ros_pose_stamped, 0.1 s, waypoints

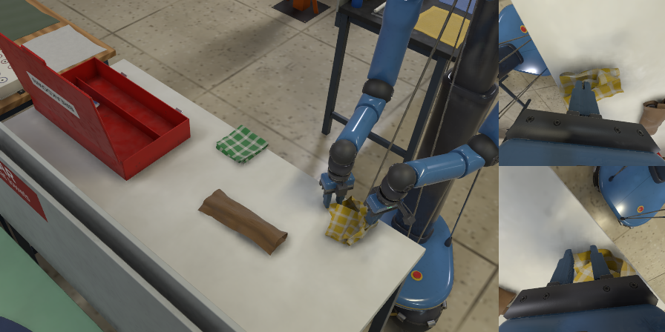R 456 -114 15, 0 0 -100, -85 53 0, 33. L 471 31 70, 0 -20 -98, 92 -38 7, 3. Base. Camera 1457 400 1305, -52 -46 -72, -68 74 3
right_pose: {position: {x: 0.4556, y: -0.1143, z: 0.0154}, orientation: {x: 0.485, y: -0.875, z: -0.001, w: 0.001}}
right_gripper: {position: 0.0327}
left_pose: {position: {x: 0.4711, y: 0.0314, z: 0.0696}, orientation: {x: 0.829, y: 0.550, z: -0.057, w: 0.083}}
left_gripper: {position: 0.0026}
base: {forward: 0.0000, left: 0.0000, turn_left: 0.000}

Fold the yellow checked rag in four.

right_pose: {position: {x: 0.4512, y: -0.1109, z: 0.0187}, orientation: {x: 0.488, y: -0.873, z: -0.001, w: 0.000}}
right_gripper: {position: 0.0322}
left_pose: {position: {x: 0.4714, y: 0.0319, z: 0.0703}, orientation: {x: 0.831, y: 0.547, z: -0.054, w: 0.083}}
left_gripper: {position: 0.0055}
base: {forward: 0.0003, left: -0.0001, turn_left: 0.000}
